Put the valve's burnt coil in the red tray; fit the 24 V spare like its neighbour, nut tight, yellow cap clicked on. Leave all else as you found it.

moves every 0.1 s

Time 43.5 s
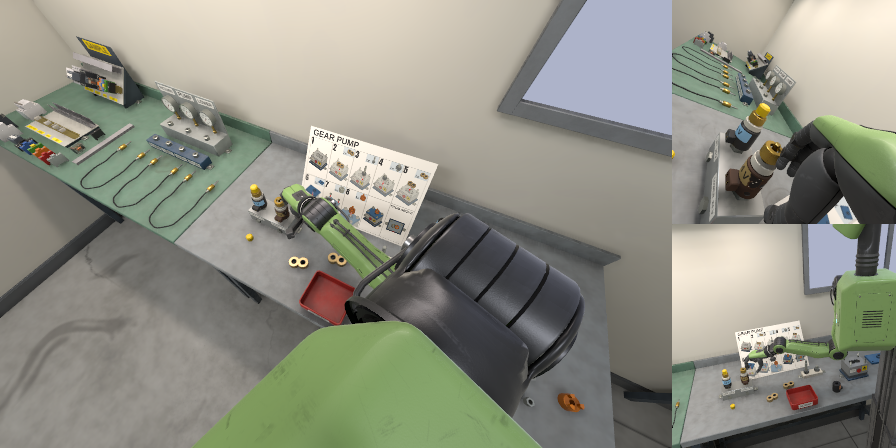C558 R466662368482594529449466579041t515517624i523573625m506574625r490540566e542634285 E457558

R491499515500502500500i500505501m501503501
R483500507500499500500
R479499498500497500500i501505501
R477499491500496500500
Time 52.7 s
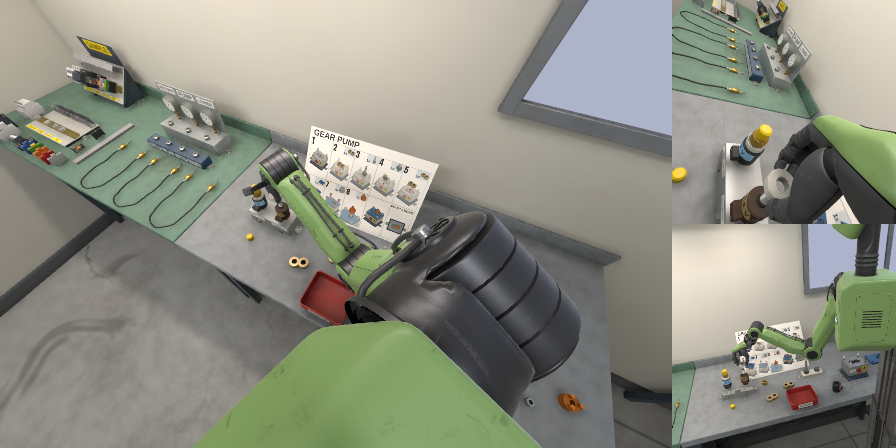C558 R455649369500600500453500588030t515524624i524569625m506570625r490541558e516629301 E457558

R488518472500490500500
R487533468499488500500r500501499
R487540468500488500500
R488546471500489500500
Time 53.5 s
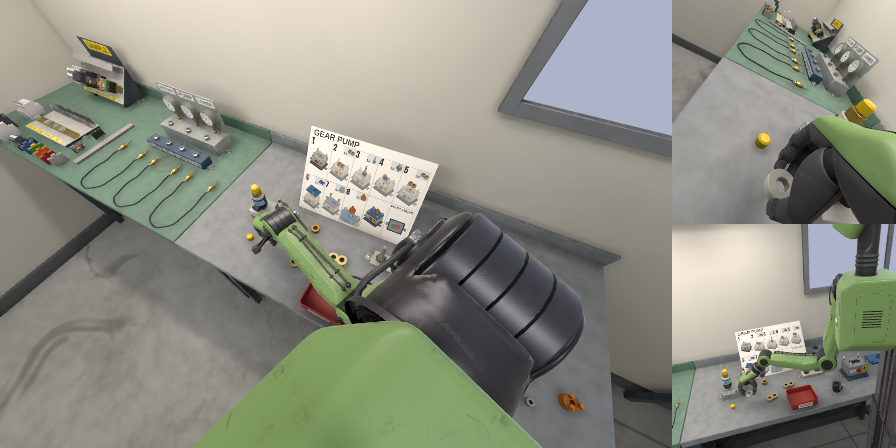C558 R446680349500600500431500573030t515524624i524569625m506570625r490543556e516635281 E457558

R496540492
R498528496
R500517499t501513497i499493498m500493498
R500508500t500504499i500498499m500498499
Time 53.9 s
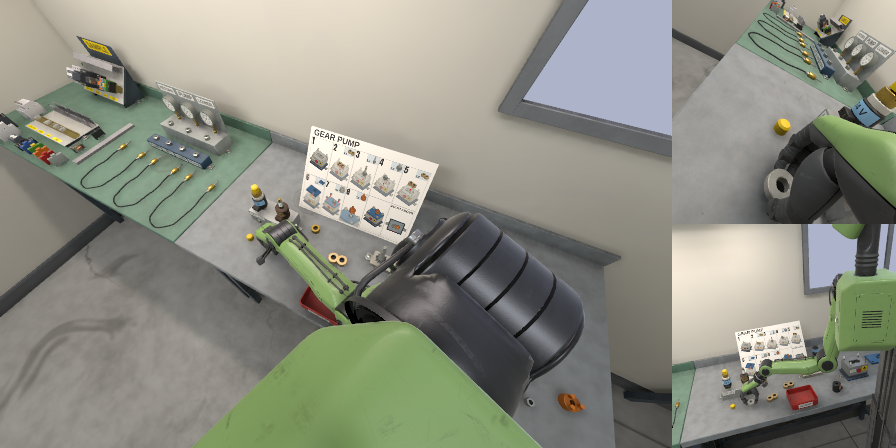C558 R446693347500600500430500572031t515524624i524569625m506570625r490543556e515635279 E457558

Rt500499500i500501500m500501500
R500501500500500500500t500498500i500502500m500502500
Rt500497500i500503500m500503500
Rt500496500i500505500m500504500
Rt500493500i500509500m500508500r500498504
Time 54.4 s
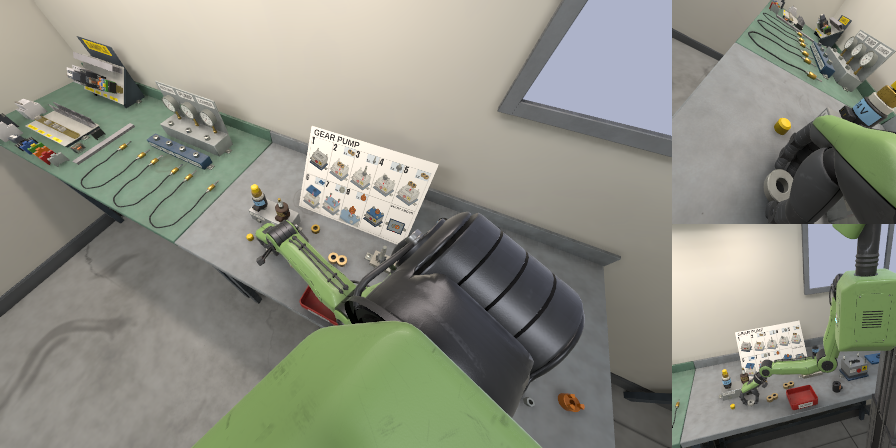C558 R445694347500600500430500572036t515521624i524571625m506572625r490543556e515635280 E457558

Rt500493500i499509500m500508500r500497506
Rt500494500i499507500m500507500r500498508
R500499500t500495500i499507500m500507500
R500490501t500498500m500506500r500500504
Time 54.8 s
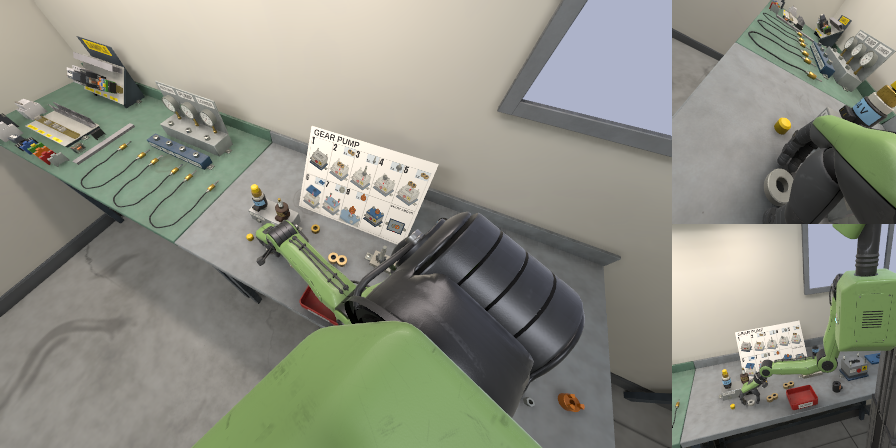C558 R446694347500600500430500572053t515513624i523581625m506582625r490540564e515635279 E457558

R499478503i500502500m500502500
R499464512500502500500i500498500m500497500
R498455521500504500500i500497500
R499451530500507500500
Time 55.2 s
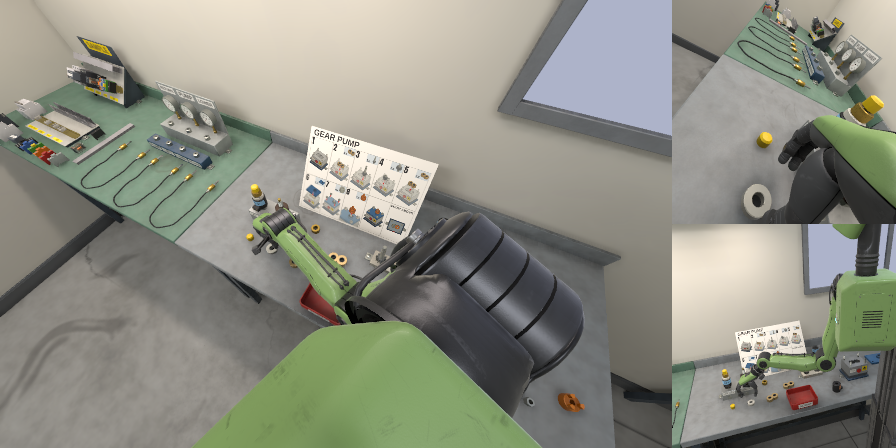C558 R445681351500600500432500574055t515512624i523582625m506582625r490540566e514635283 E457558

R502452534500509500500
R508453536500510500500
R512455534500511500500
R518459530500513500500
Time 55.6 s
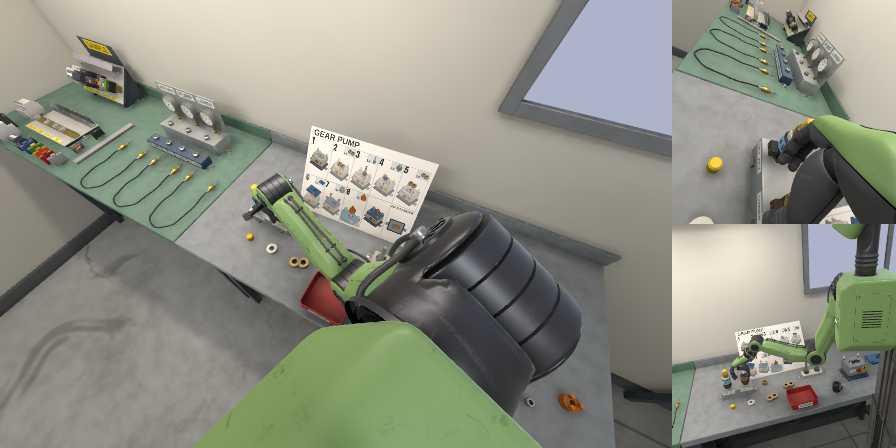C558 R447664363500600500441500581054t515513624i523581625m506581625r490540566e513631295 E457558

R522467525500513500500
R520485516500509500500
R515504508500505499500
R508526503
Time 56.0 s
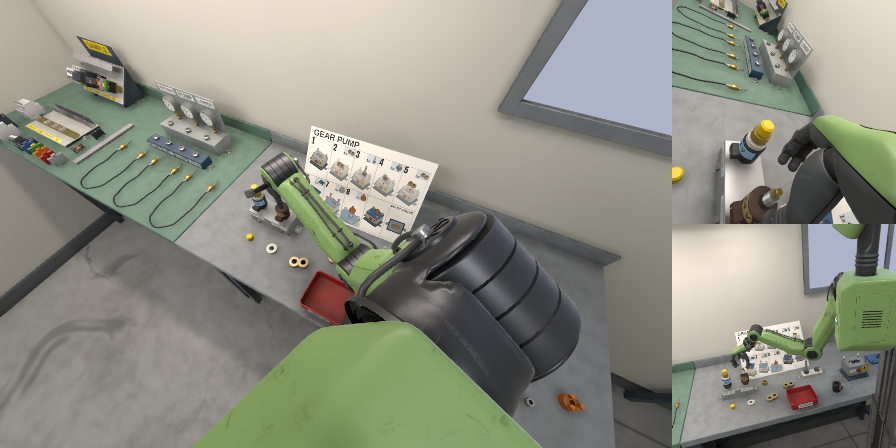C558 R455655372500600500455500589054t515513624i523581625m506581625r490540566e516629301 E457558

R503539501500499500500t500504500i501496500m500496500
R500539500t500505500i501495500
R500530500i500495500m500495500
R500516500501499500500t500504500i500495500m500496500
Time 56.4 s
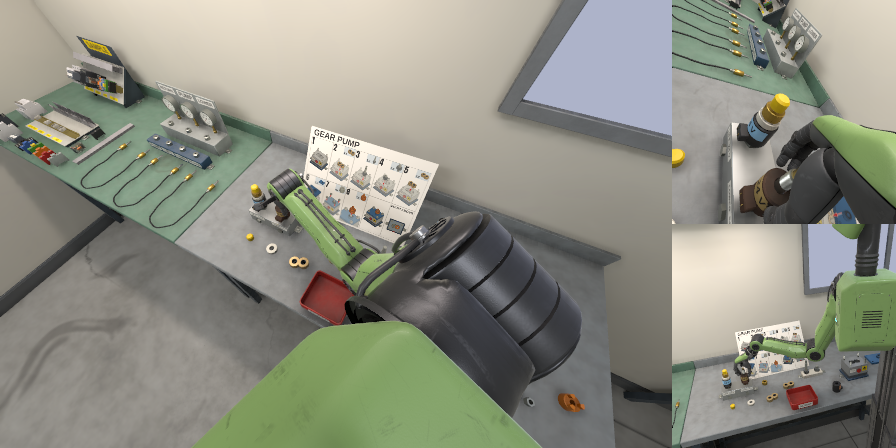C558 R456669373500600499454500589045t515517624i524577625m506577625r490540566e518630299 E457558

Rt500504500i500495500m500496500
Ri500495500m500496500
Rt500504500i499500500m500496500
Ri499498500m500498500
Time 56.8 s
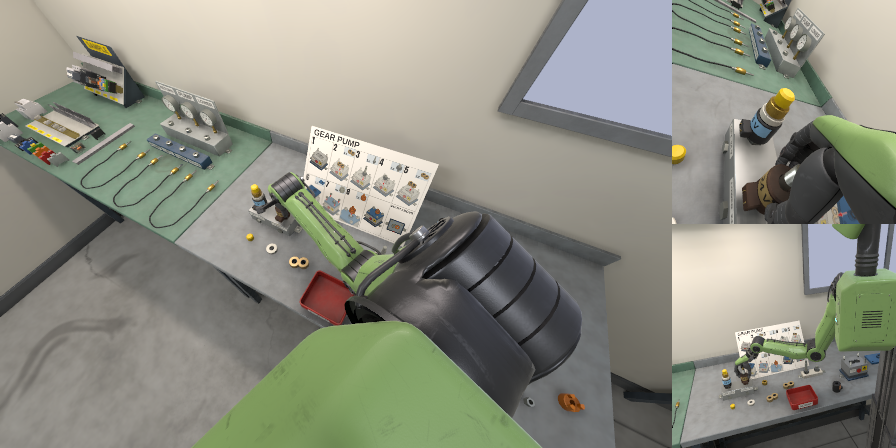C558 R456670372500600500453500588040t515519624i524573625m506574625r490540566e518631298 E457558

Rt501514497i499493498m500494498r500500498
R500498499t502523494i499488497m500490496r500500497
R500490500500501500500t502524493i499487497m500489496
R500477500t502525493i499486497m500487496r500500497
R500459500500502500500r500500497
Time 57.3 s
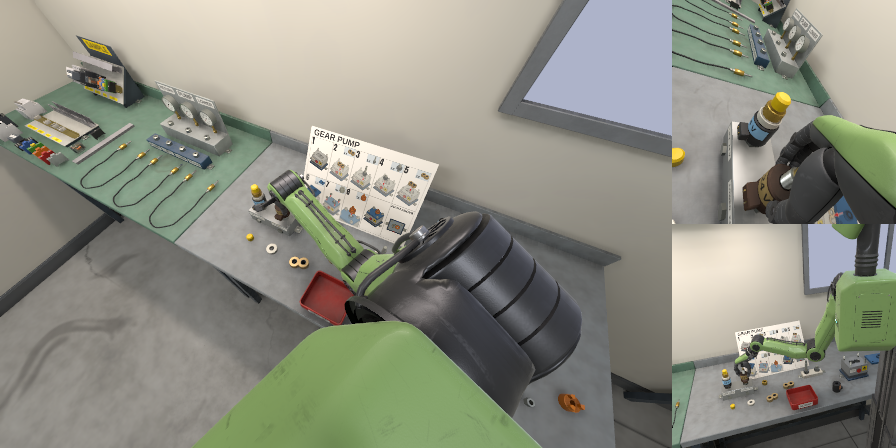C558 R456667372500600500454500589036t515522624i524572625m507573625r490540562e518630298 E457558

R500447499500503500500
R500445498m499487496r500500497
R502453495500502500500
R508466486
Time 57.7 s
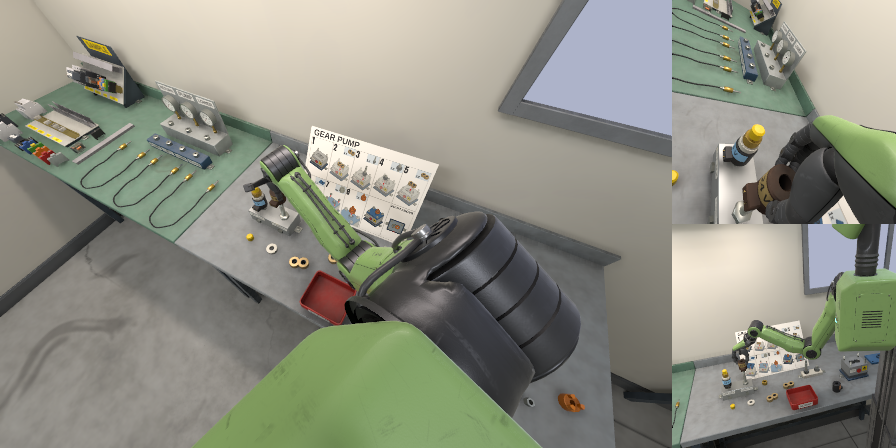C558 R456646372500600500457500590036t515522624i524572625m506573625r490540559e516628303 E457558

R515480475r500501498
R523494462
R528504453500498500500
R530512449500497499500r500501499
